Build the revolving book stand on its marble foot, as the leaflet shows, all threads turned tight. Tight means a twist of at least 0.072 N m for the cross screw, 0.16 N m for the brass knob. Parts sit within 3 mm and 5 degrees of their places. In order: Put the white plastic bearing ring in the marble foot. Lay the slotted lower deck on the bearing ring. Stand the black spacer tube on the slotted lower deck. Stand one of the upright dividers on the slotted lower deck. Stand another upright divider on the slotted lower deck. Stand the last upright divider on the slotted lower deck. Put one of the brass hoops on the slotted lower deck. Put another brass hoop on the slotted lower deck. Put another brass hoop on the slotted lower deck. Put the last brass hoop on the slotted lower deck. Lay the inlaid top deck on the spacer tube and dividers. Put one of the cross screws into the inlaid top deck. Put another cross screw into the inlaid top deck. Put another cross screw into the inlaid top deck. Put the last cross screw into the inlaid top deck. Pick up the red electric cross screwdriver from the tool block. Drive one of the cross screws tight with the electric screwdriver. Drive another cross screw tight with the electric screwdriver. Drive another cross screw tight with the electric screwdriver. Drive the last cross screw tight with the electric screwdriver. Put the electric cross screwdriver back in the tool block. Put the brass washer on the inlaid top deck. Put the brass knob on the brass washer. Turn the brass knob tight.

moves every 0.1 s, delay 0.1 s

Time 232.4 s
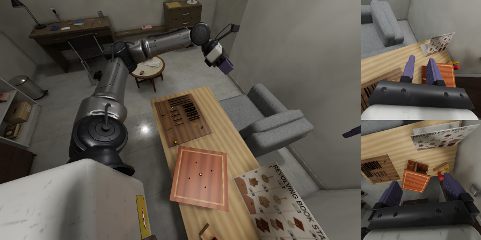C558 R607574271500600500533500406094e571541199 L550587365574557464474475407028e436578369 E571558

hold
R500502500 L500502500
R500505500e500506500 L500505500e500505500
R500510500e500510500 L500509500e500510500
R500513500e499513501 L500513500e500514500
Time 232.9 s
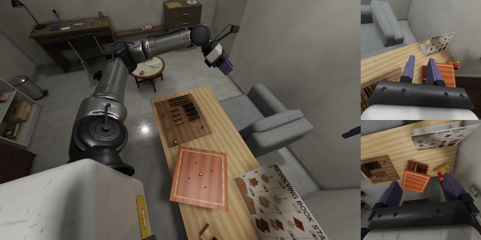C558 R608575271500600500533500406094e572544199 L550589365574557464474475407028e436580369 E571558

R500515500e499515500 L500516500e500516500
R500519500e500519500 L500519500e500520500
R500522500e501521499 L500522500e500521500
R500525500e502522499 L500525500e499520500
